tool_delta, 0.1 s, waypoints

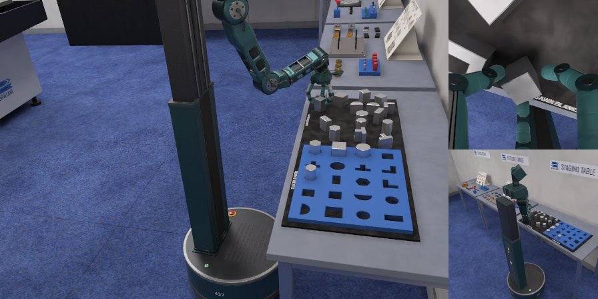R 371 827 1753, 0 100 0, -38 0 -93, 55, tips 0 -36 153, 31 18 153, -31 18 152. Base. Camera 1708, -5 51 86, 100 10 0

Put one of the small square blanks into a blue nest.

R500500500500500500485t500511500i491495500m508495500 B500500500
